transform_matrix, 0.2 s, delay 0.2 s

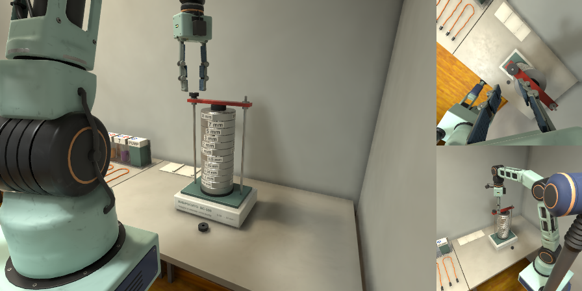R 499 17 421, 0 0 -100, 79 -62 0, 48. Base. Camera -173 -297 465, 90 31 -31, 33 -94 2
matrix: 0.615 0.788 0.001 0.499 0.788 -0.615 -0.003 0.017 -0.001 0.002 -1.000 0.421; gripper: 0.048
base: 0.000 0.000 0.000

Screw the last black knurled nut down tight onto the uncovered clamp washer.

matrix: -0.098 0.995 0.001 0.428 0.995 0.098 0.001 -0.005 0.001 0.001 -1.000 0.362
